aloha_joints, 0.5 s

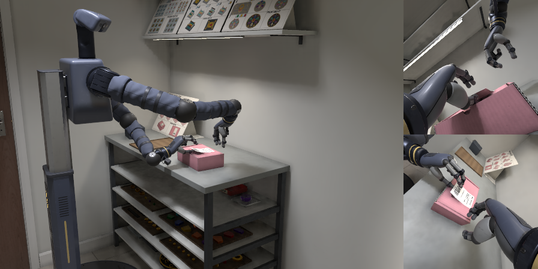R joints 66 38 -68 62 105 -71 -74, 616 -213 988, 5 0 -100, 5 100 0, 36, tips 15 22 125, 23 73 125, 6 73 125, -10 40 66, -22 39 60. L joints 42 -1 -105 69 -63 -96 115, 534 -86 955, 95 1 -31, -31 0 -95, 25, tips 15 -24 124, 23 -64 126, 6 -64 125, -10 -41 64, -22 -40 57. Torso joints 810. Base. Camera -323 -1710 1457, 47 85 -23, 87 -49 0
[0.731, -0.017, -1.838, 1.196, -1.092, -1.670, 2.000, 0.26, 0.015, -0.024, 0.124, 0.023, -0.064, 0.126, 0.006, -0.064, 0.125, -0.010, -0.041, 0.064, -0.022, -0.040, 0.057, 1.153, 0.662, -1.190, 1.090, 1.830, -1.238, -1.287, 0.38, 0.015, 0.022, 0.125, 0.023, 0.073, 0.125, 0.006, 0.073, 0.125, -0.010, 0.040, 0.066, -0.022, 0.039, 0.060, 0.810, 0.000, 0.000, 0.000]

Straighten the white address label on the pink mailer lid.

[0.731, -0.018, -1.839, 1.194, -1.092, -1.670, 2.001, 0.23, 0.016, -0.028, 0.125, 0.023, -0.064, 0.125, 0.006, -0.064, 0.125, -0.010, -0.040, 0.066, -0.021, -0.040, 0.059, 1.106, 0.594, -1.226, 1.260, 1.712, -1.110, -1.063, 0.37, 0.015, 0.021, 0.125, 0.023, 0.072, 0.125, 0.006, 0.073, 0.125, -0.010, 0.040, 0.065, -0.021, 0.039, 0.059, 0.810, 0.000, 0.000, 0.000]
